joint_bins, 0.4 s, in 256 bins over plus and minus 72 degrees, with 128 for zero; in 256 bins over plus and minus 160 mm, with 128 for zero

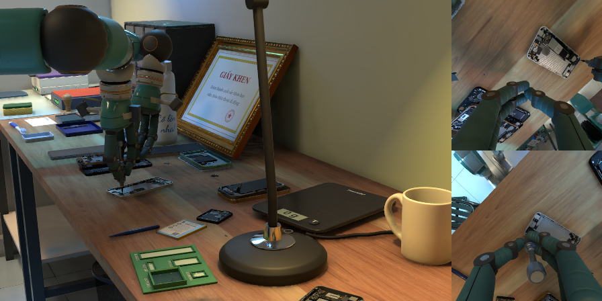R joints 105 59 -78 105 91 -77 19, 500 -113 60, 0 10 -100, 64 76 8, 4, tips 0 -11 145, 12 8 146, -12 12 146. L joints 108 27 -70 47 -81 95 -95, 581 20 57, -28 -12 -95, -70 -65 29, 0, tips 0 4 145, 12 -4 146, -12 -5 146. Torso joints 382. Base. Camera 172 -1256 391, 43 87 -25, 90 -45 -2

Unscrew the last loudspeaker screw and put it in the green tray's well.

128 127 128 124 132 126 90 0 128 130 126 128 127 127 128 127 127 128 128 128 128 128 128 128 0 128 128 128 128 128 128 128 128 128 128 128 128 128
